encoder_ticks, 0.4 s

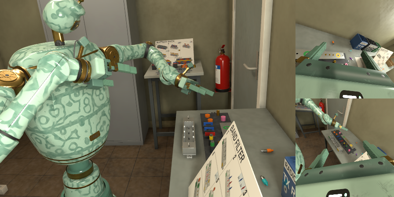R joints 64 46 -34 134 -108 69 -42, 377 -51 1277, 24 90 -36, 90 -8 42, 110. L joints 10 88 -29 129 0 -41 -51, 497 376 1093, 95 -8 -30, 4 -93 37, 110. Torso joints 390. Camera 879 -628 1469, -54 77 -34, 83 54 -10
2771,2574,1662,3574,825,2833,1574,110,2163,3053,1716,3513,2050,1579,1464,110,390

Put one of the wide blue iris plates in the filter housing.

2771,2574,1662,3574,825,2833,1574,110,2110,3073,1656,3502,2272,1366,1378,110,390
